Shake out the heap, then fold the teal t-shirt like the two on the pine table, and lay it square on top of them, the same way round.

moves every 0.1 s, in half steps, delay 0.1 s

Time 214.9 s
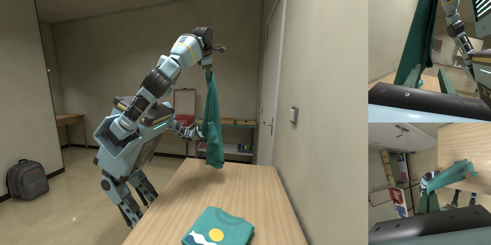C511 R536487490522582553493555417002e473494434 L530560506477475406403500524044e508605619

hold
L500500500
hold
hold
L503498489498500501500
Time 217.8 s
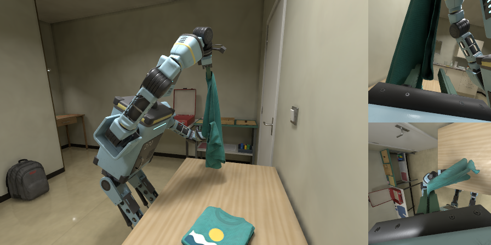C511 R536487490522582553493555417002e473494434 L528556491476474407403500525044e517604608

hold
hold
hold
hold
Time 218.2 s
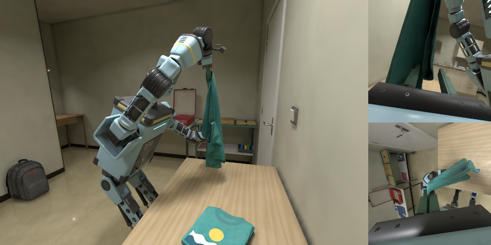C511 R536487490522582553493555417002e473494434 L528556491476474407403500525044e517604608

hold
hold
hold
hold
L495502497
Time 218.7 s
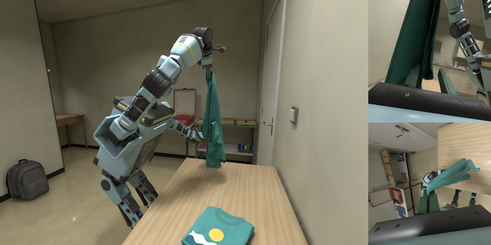C511 R536487490522582553493555417002e473494434 L528556491476474407403500525044e517604608

L491502496
L488504495
L490504494
L493502498
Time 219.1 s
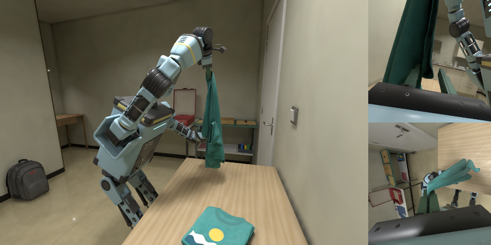C511 R536487490522582553493555417002e473494434 L527557490476474406403500525044e517604608

hold
hold
hold
hold
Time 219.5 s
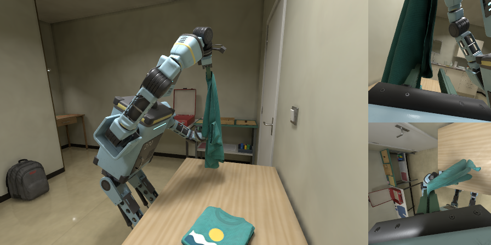C511 R536487490522582553493555417002e473494434 L526557490476474407403500525044e517604608

L500500500502500501460
L500500500502500501460
L500500500500500500464
hold
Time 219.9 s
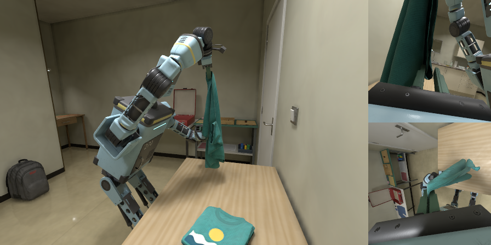C511 R536487490522582553493555417002e473494434 L526557490476474406403499524014e517603608

hold
hold
hold
hold
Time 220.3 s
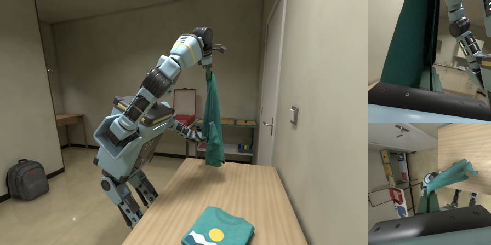C511 R536487490522582553493555417002e473494434 L526557490476474406403500524003e517604608

hold
hold
hold
hold
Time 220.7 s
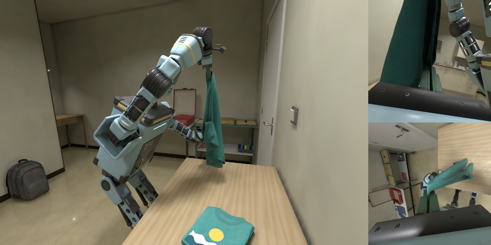C511 R536487490522582553493555417002e473494434 L526557490476474406403500524003e517604608

hold
hold
hold
hold
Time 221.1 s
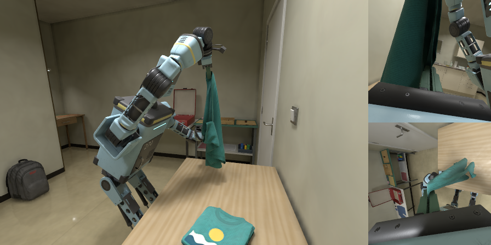C511 R536487490522582553493555417002e473494434 L526557490476474406403500524003e517604608

hold
hold
hold
hold
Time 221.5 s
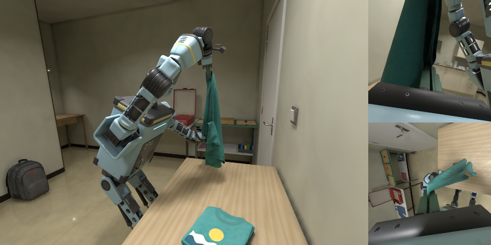C511 R536487490522582553493555417002e473494434 L526557490476474406403500524003e517604608

hold
hold
hold
hold
hold
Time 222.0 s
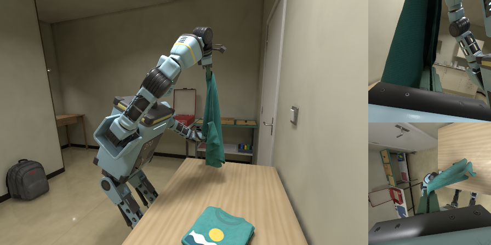C511 R536487490522582553493555417002e473494434 L526557490476474406403500524003e517604608

hold
hold
hold
hold
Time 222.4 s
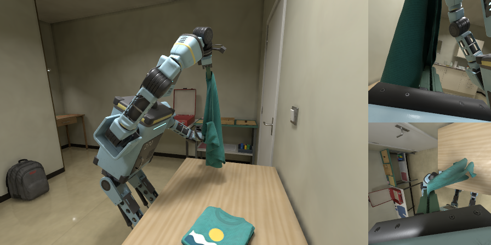C511 R536487490522582553493555417002e473494434 L526557490476474406403500524003e517604608

hold
hold
hold
hold
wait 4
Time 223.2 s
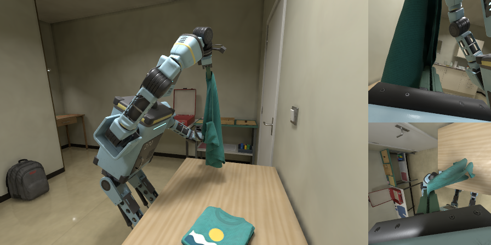C511 R536487490522582553493555417002e473494434 L526557490476474406403500524003e517604608

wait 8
R499500498 L502500501
R501500496501502502500 L503498503502502499500
R500500492504506505500 L504496507506502498500
R499500490506508507500 L507492510508500498500
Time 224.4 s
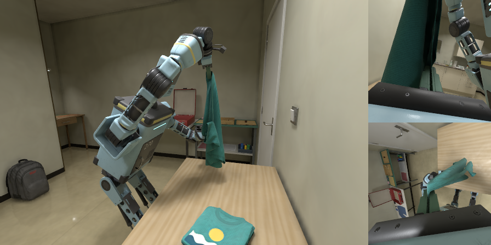C511 R536487490522582553491556418002e473494434 L526556490476475406403500525003e517603608

R500500484507510509500 L511490516510500497500
R500500479508512512500 L514488519513500496500
R500502477511514516500 L517486522515500496500
R499502475511518518500 L520484526517502495500
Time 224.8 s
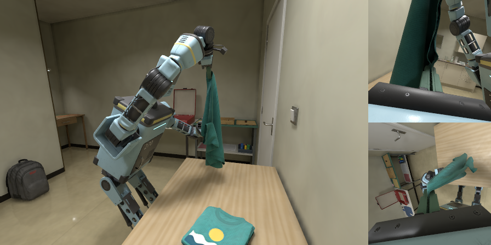C511 R535487486520581556479559422002e472495432 L529554494475484404403500525003e520597612

R501502473512520520500 L520480526519502495500e516442527
R501504473514520519500 L520478526521502492500e516438527
R499506473514520519500 L520478528521502492500
R499506473514520519500 L520478526519502495500
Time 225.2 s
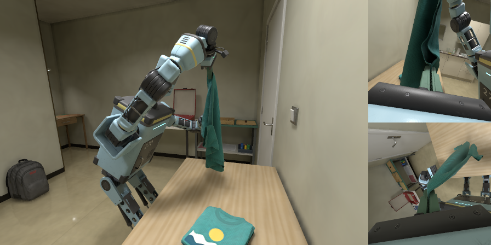C511 R535488481517578561460562432002e472496427 L533550500474500404404501526003e523584618

R499506475514520521500 L521476523519500495500
R502508477514520521500 L521474523521500494500
R500508477514520519500 L521472523521502494500
R500510477514520519500 L519472524519502495500
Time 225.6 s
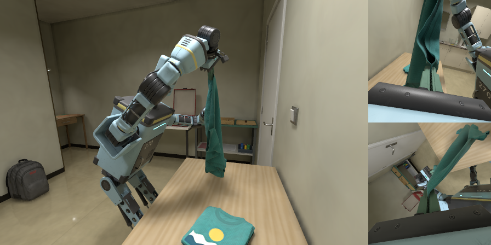C511 R536490475515574566441560446002e472499421 L538544505473515405404501527003e526574620

R500510477514522521500 L519474522519502495500
R500510479512520522500e487508475 L519472522521502492500
R501510481512520520500 L518470520521502492500
R501510481514520519500 L520470519521500494500
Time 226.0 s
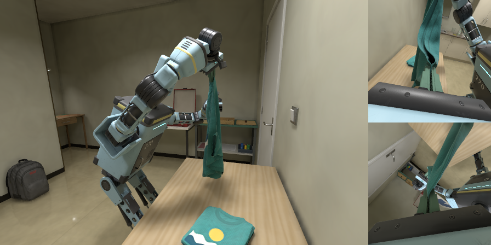C511 R536492470515569570425554462002e470502415 L542538510473531409404501528003e529565619

R499512482514520519500 L519472517519500495500
R501512481514520519500 L519470517519502495500
R502514483514520521500 L517468518521502494500
R500514485514520521500 L517466518521502494500
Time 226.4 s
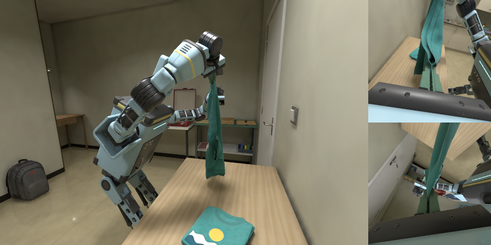C511 R536495466516564575413545480002e467505409 L547532514474546415404501529003e532557615

R500514485514520519500 L519468516519500493500
R502514485514520519500 L519468516519500493500e508448477
R502516485514520521500e483512478 L517466516521502494500
R501516487512522522500e481508476 L517462516521502494500
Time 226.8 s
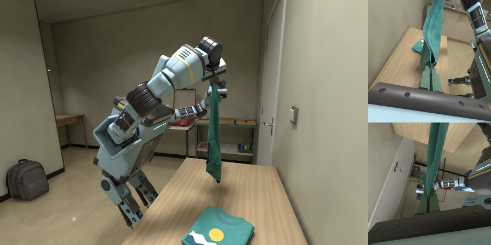C511 R536498463518559579406533498002e465509403 L551525518476559423405501530003e534546610

R501512489512522520500e481508476 L518462514521500492500
R503518489514520519500e485514477 L518466512521500494500
R504518491514518519500 L517464510519502495500
R502518491512518520500 L517464508517502493500
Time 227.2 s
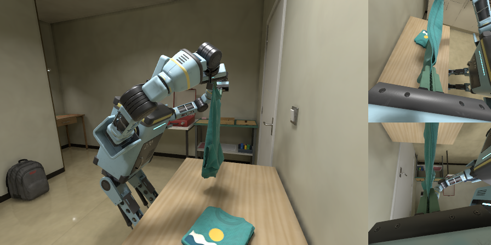C511 R536501461522554581403518515002e461511398 L554517521479572434405500531003e535534603

R501514496511516516500 L512468507515500494500
R501512496510516512500 L510472507515500496500
R501512498507512510500 L509478504512500497500
R503510497505508509500 L509484502508500498500e491470484
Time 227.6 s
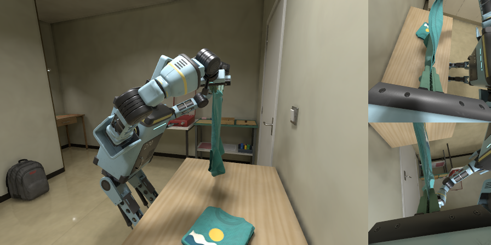C511 R537505460526551582404505528002e458513394 L557510523481580442405500531003e534525595

R502506499504506507500 L505488503506502498500e488474495
R500502500 L503492503e493482498
hold
hold
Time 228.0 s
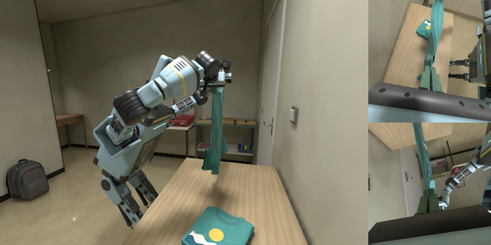C511 R537506460527550582405501531002e457514393 L558507523481582445405500532003e532519592

hold
hold
hold
hold
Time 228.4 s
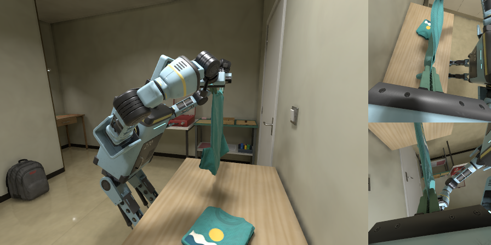C511 R537506459527550582405501531002e457514393 L558508523481582445405500532003e532519592

hold
hold
hold
hold
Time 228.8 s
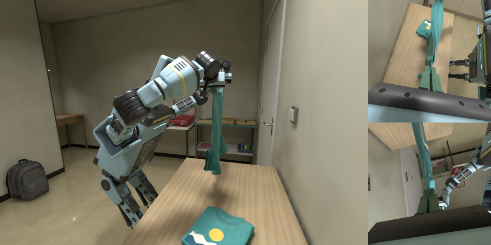C511 R537506459527550582405501531002e457514393 L558508523481582445405500532003e532519592

hold
hold
hold
hold
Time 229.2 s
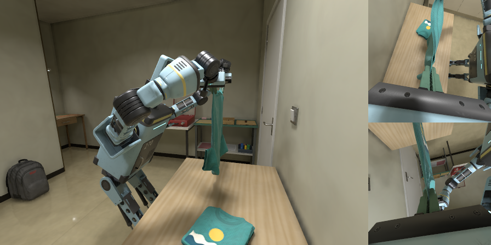C511 R537506459527550582405501531002e457514393 L558508523481582445405500532003e532519592

hold
hold
hold
hold
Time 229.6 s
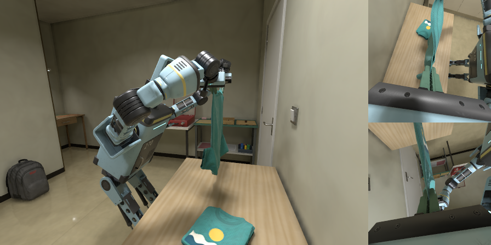C511 R537506459527550582405501531002e457514393 L558508523481582445405500532003e532519592

hold
hold
hold
hold
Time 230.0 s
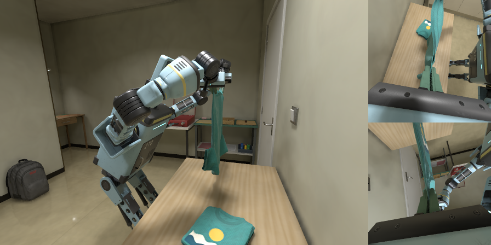C511 R537506459527550582405501531002e457514393 L558508523481582445405500532003e532519592

hold
hold
hold
hold
hold
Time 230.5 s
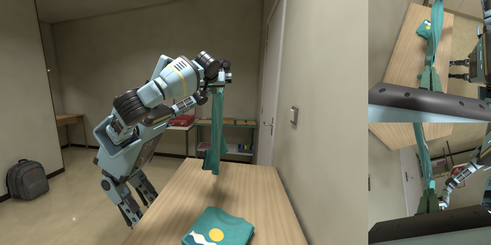C511 R537506459527550582405501531002e457514393 L558508523481582445405500532003e532519592

hold
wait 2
R496500501 L497500505
R492500502501502502500 L494500510498500501500
R488500503 L492500515
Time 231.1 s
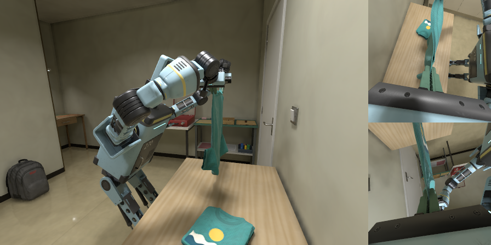C511 R537506460527550582405501531002e456514393 L558508524481582445405500532003e532519593

R487500504 L490498517496500501500
R487500504 L490498517496500501500
R487500504 L490500517496500501500
R488498503 L492500515496498501500
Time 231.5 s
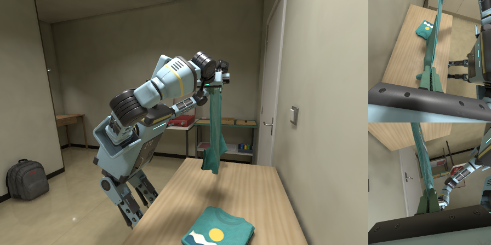C511 R534506460527550582405500532002e454514391 L556508527481580443405500532003e532521597

R490498503 L493500512
R494500502 L496498507498500501500
hold
hold
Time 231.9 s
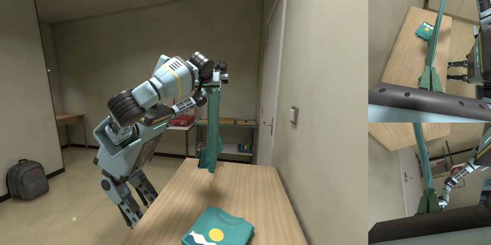C511 R532506461528550582405500532002e453514391 L554507529481579441405500531003e532523600

hold
hold
hold
hold
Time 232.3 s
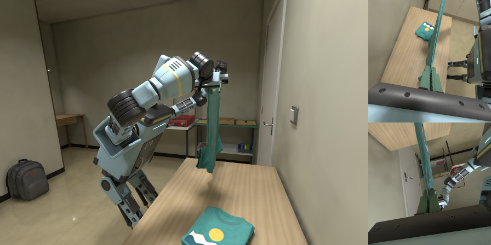C511 R532506461527550582405500532002e453514391 L555507529481579441405500531003e532523600

hold
hold
hold
hold
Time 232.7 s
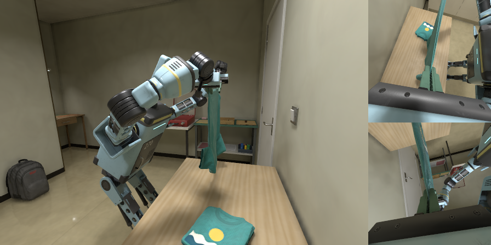C511 R532506461527550582405500532002e453514391 L555507529481579441405500531003e532523600

hold
hold
hold
hold
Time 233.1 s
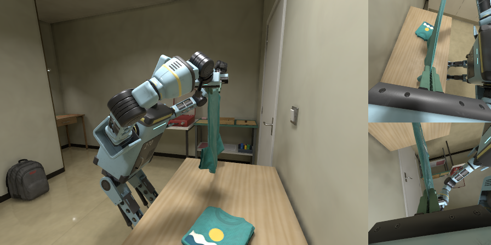C511 R532506461527550582405500532002e453514391 L555507529481579441405500531003e532523600

hold
hold
hold
hold
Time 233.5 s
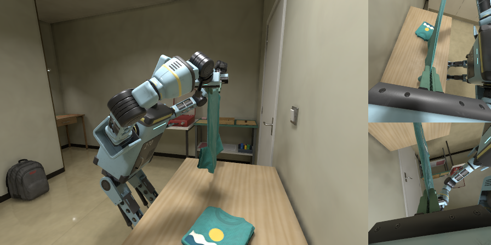C511 R532506461527550582405500532002e453514391 L555507529481579441405500531003e532523600

hold
hold
hold
hold
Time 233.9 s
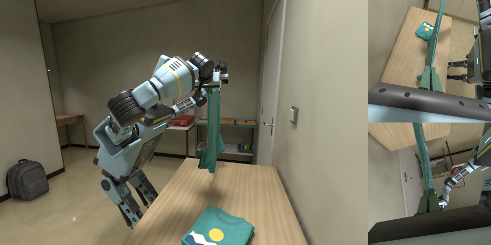C511 R532506461527550582405500532002e453514391 L555507529481579441405500531003e532523600

hold
hold
hold
hold
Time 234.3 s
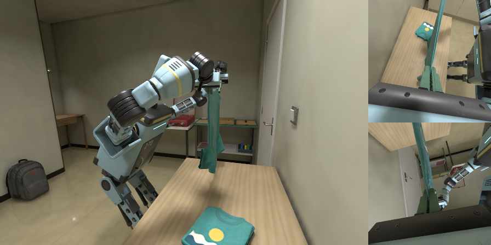C511 R532506461527550582405500532002e453514391 L555507529481579441405500531003e532523600

hold
hold
hold
hold
hold
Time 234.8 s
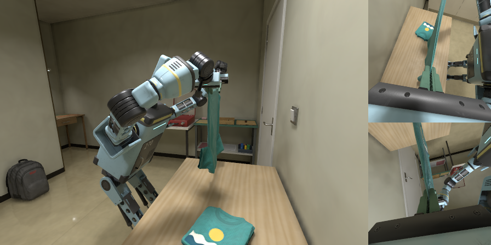C511 R532506461527550582405500532002e453514391 L555507529481579441405500531003e532523600

hold
hold
hold
hold
R563532480 L563532479
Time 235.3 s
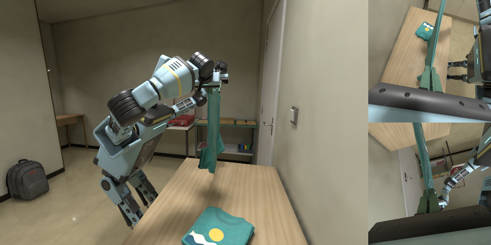C511 R532506461527550582405500532002e453514391 L555507529481579441405500531003e532523600

R619560465501498502500 L617562459
R600554472 L598558464e516506446
R535520490 L536522486
R448482516 L450482516499500498500
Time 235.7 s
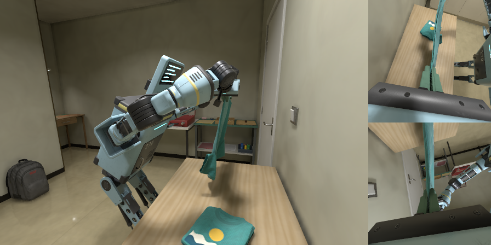C511 R551516456525550583405498530002e465519396 L573517523480579442405499531003e535524590

R393462534 L394462536
R376462539e418484458 L377460542e478502577
R380466539e428494464 L378464540e474494570
R412476528e454502477 L410474529
